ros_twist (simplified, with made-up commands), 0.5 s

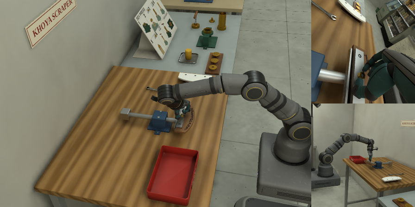R 512 -4 72, 0 0 -100, -47 -88 0, 10, tips 15 23 90, 14 56 91, 6 36 62. Base. Camera 272 1031 1023, 25 -73 -63, -96 -28 -6

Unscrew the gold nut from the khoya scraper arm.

twist: {linear: {x: -0.001, y: 0.001, z: 0.001}, angular: {x: 0.00, y: 0.00, z: -0.06}}
gripper: {position: 0.005}
thumb: {thumb_x: 0.000, thumb_y: 0.008, thumb_z: 0.000}
index: {index_x: 0.002, index_y: -0.010, index_z: 0.000}
middle: {middle_x: 0.000, middle_y: 0.000, middle_z: 0.000}
cmd_vel: {linear: {x: 0.000, y: 0.000}, angular: {z: 0.000}}
